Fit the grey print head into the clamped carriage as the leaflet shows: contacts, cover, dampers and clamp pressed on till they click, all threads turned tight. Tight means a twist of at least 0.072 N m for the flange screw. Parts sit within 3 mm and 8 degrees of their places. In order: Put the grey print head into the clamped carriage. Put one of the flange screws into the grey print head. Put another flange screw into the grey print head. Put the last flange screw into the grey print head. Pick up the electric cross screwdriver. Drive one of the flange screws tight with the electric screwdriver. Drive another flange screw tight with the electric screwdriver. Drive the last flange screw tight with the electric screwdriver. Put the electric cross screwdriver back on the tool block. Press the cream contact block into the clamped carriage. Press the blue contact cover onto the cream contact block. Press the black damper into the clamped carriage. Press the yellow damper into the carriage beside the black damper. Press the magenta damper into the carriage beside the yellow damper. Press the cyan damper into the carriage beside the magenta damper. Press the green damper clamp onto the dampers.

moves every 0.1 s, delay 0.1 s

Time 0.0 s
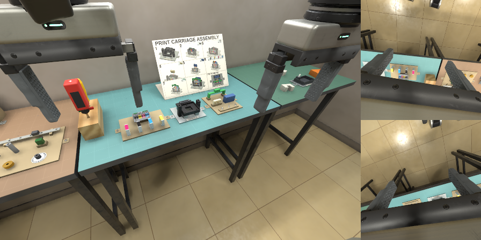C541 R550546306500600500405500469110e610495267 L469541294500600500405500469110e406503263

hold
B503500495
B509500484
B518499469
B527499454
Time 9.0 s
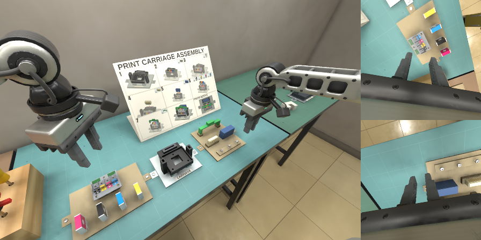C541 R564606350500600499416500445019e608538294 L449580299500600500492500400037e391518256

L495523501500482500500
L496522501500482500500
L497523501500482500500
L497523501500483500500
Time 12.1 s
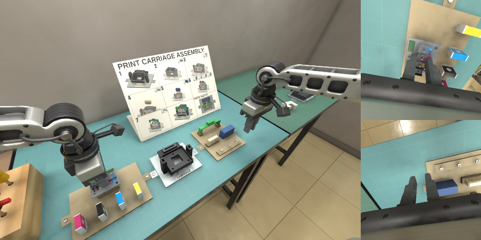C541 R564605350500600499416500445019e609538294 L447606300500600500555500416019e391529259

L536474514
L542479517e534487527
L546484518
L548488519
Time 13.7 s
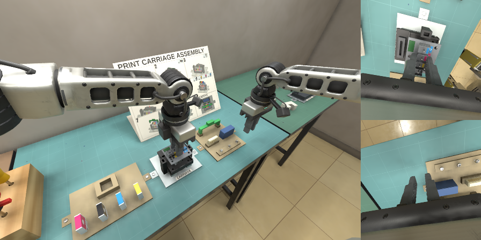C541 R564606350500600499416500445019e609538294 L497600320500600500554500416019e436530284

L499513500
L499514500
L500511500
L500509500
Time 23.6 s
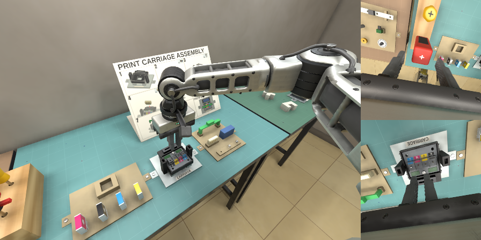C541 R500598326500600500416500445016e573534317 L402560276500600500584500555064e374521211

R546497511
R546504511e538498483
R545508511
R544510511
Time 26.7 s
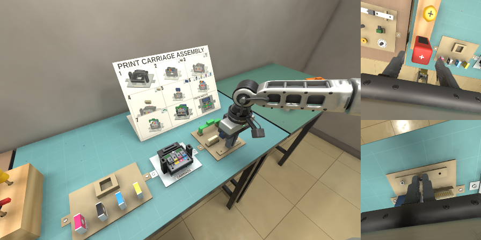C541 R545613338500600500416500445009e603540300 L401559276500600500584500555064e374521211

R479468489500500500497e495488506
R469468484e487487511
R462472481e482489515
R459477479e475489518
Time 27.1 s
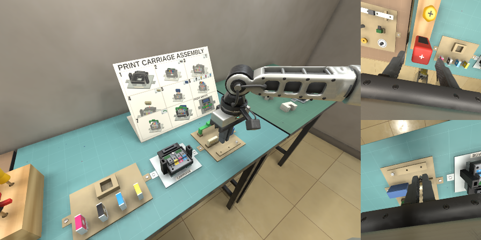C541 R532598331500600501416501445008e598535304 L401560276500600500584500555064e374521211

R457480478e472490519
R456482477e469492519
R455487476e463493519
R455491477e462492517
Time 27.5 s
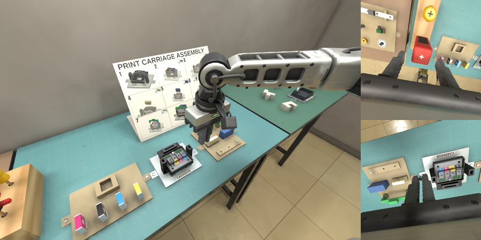C541 R515591322501600501416501445008e588532310 L401559276500600500584500555064e374521211

R455498477
R457507478
R470519485
R485528493500500501500
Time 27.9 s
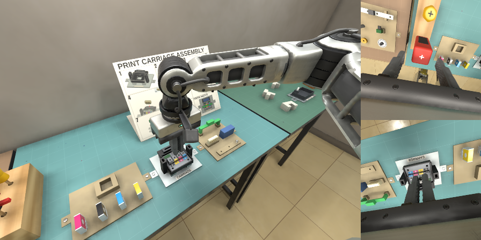C541 R496593312501600500416501445008e567531318 L402559276500600500584500555064e375521212

R495530497
R499526499
R501515500
hold
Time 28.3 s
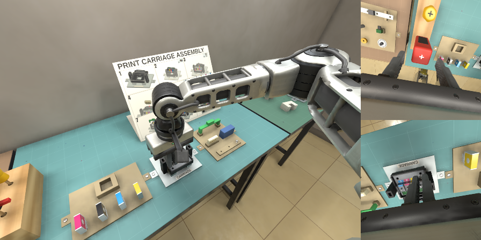C541 R494603311500600500416500445008e565536318 L402559276500600500584500555064e374521211

hold
R500500500
hold
R500503501
R500505501
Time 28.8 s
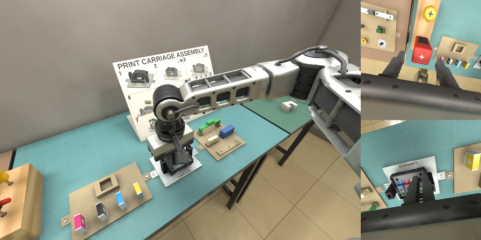C541 R494604311500600500416500445008e565537318 L401559276500600500584500555064e374521211

R500506500
R499505500
R500505500
R500504500
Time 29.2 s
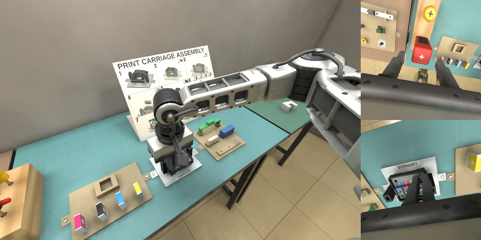C541 R494607311500600500416500445008e565538319 L402559276500600500584500555064e374521211

R500503500
hold
hold
R500500500500500500506
hold
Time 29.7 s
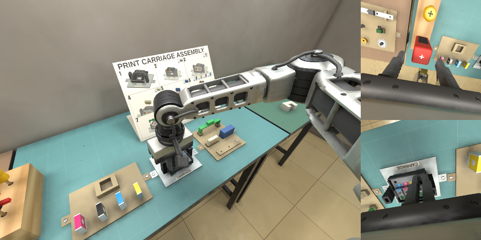C541 R494607311500600500416500445010e565538319 L401559276500600500584500555064e374521211

hold
hold
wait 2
R500485500
R503471501
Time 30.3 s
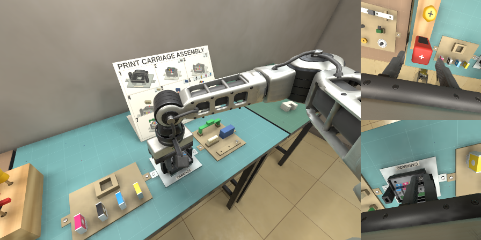C541 R494606311500600500416500445014e565538318 L401559276500600500584500555064e374521211

R516472509
R531480517
R541489521e542493487
R544496523500500500503e540497485
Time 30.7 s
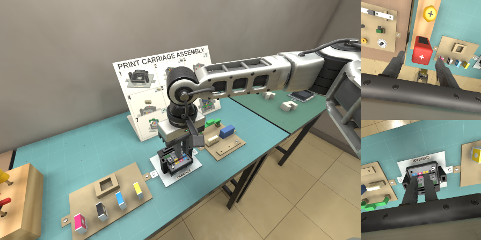C541 R503595316500600500416500445014e573533317 L401559276500600500584500555064e374521211

R544501523e538500483
R544504524
R544507524
R544507524
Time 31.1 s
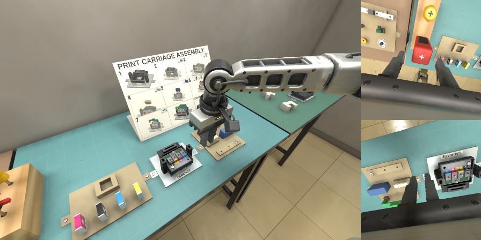C541 R525597328500600500416500445017e594534307 L402559276500600500584500555064e374521211

R544510523
R543512522
R541515522
R539518521
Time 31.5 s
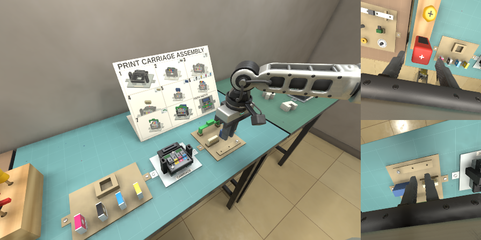C541 R542601337500600500416500445017e602536301 L401559276500600500584500555064e374521211

R529521516
R518521509
R508513504
R503504501500500500500
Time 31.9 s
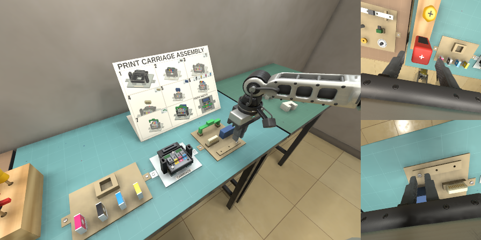C541 R553610343500600500416500445017e607539297 L401559276500600500584500555064e374521211

hold
hold
R499505501e497499503
R499510501500500499500e496500504
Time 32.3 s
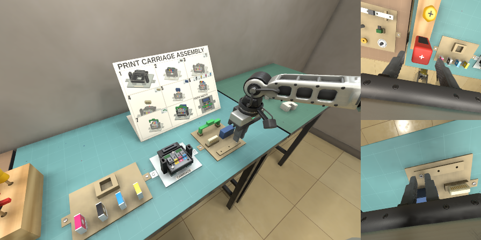C541 R554611343500600500416500445017e606539297 L402559276500600500584500555064e374521211

R499510500e497501503
R500506499
hold
R500500500
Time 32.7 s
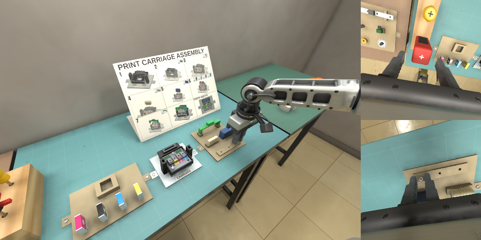C541 R554614343501600500416501445017e606540298 L401560276500600500584500555064e374521211

R499500500500500500496
hold
hold
R500500500500500500495
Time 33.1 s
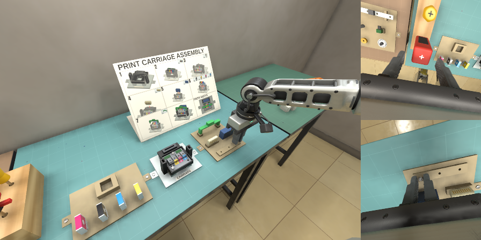C541 R553614343501600500416501445013e605540298 L401560276500600500584500555064e374521211

hold
hold
hold
R497487499
R492475496
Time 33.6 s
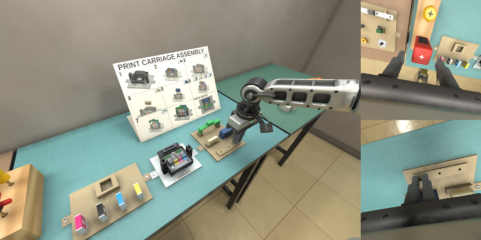C541 R553614343501600500416501445009e606539297 L401560276500600500584500555064e374521211

R481469491
R471469486
R464471483
R462476480e485489513
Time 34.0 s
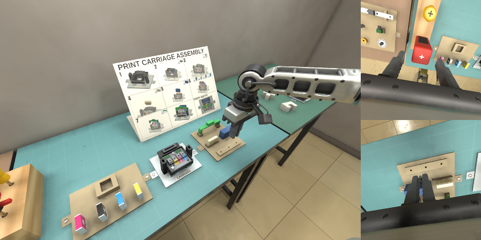C541 R544600338501600500416501445009e603536300 L401560276500600500584500555064e374521211

R460480479
R458483479
R457486479
R457491479
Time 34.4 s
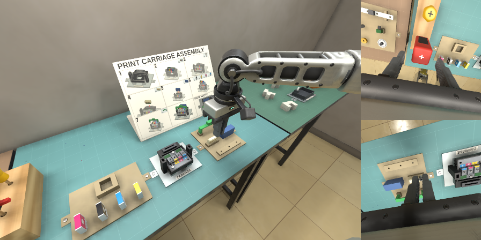C541 R528592330501600500416501445009e595532306 L402559276500600500584500555064e374521211

R457499478
R460509480e466498516
R473519487
R488527494
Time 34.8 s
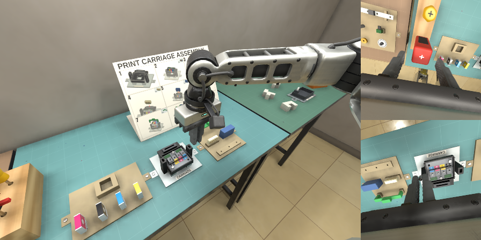C541 R508592320501600500416501445009e578531315 L402559276500600500584500555064e374521211

R497529498
R500525500
R500514500
hold
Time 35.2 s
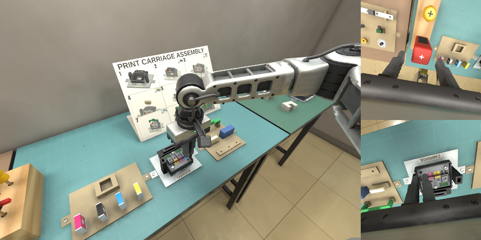C541 R506604319501600500416501445009e577536316 L402559276500600500584500555064e374521211

hold
R501503500
R501505500
R500506500
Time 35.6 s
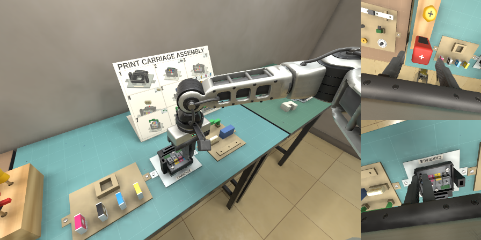C541 R506605319501600500416501445009e577537316 L401559276500600500584500555064e374521211

R500505500
R500504500
R500504500
hold
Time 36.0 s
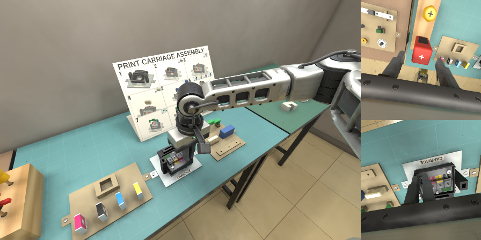C541 R506607319501600500416500445009e577538316 L401559276500600500584500555064e374521211

R500501500
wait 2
R500500500500500500506
hold
R500500500
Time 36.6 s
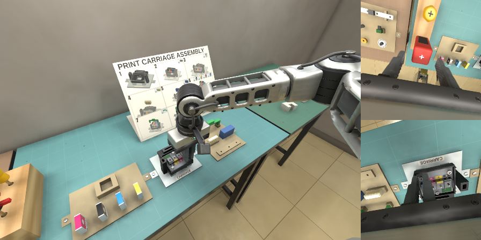C541 R506607319501600500416500445015e577538316 L402559276500600500584500555064e374521211

hold
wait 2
R500485500500501500500 L501510500500501500500
R502471502500503500500 L501520501500501501500
R508473507500510500500 L501526500
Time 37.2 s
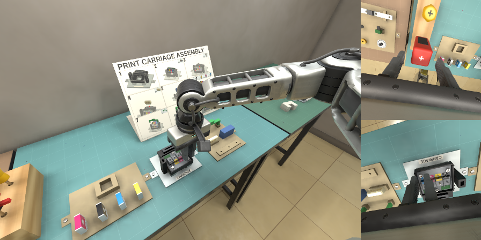C541 R507601319501600500415501447015e578535315 L402564276499600500584500554064e374523211

R516483512500516500500 L501529500
R521490516500518500500 L500529500
R522494518500519500503 L500526500
R522496518500519500500 L500516500
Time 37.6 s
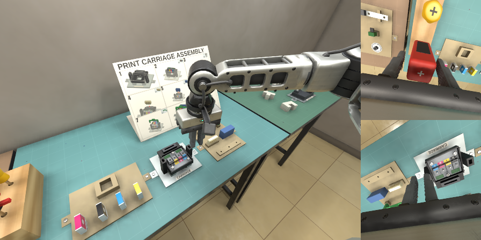C541 R513596325500600500405500467017e583533313 L402575276499600500584501554064e373526211

R523497518500519500503 L500507500500500500460
R523498518500519500500e514498492 L500502500500500500460
R522499518500519500500e513496492 L500500500500500500460
R522500518500519500500 L500500500500500500490
